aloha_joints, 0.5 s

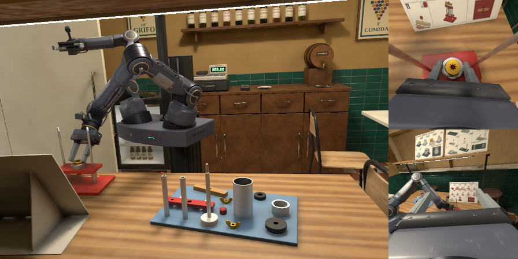R joints -2 -32 -43 103 50 87 89, 272 -356 559, 70 71 -7, 71 -71 -3, 110. L joints -11 64 29 102 69 -66 123, 534 -7 119, 66 16 -74, 23 -97 0, 50. Torso joints 571. Base. Camera 1171 990 491, -80 -55 -25, -55 83 -5
[-0.191, 1.114, 0.507, 1.789, 1.203, -1.150, 2.147, 0.45, -0.032, -0.559, -0.749, 1.801, 0.865, 1.514, 1.556, 1.00, 0.571, 0.000, 0.000, 0.000]

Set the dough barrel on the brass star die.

[-0.203, 1.086, 0.523, 1.813, 1.230, -1.167, 2.147, 0.45, -0.032, -0.559, -0.749, 1.801, 0.865, 1.514, 1.556, 1.00, 0.571, 0.000, 0.000, 0.000]
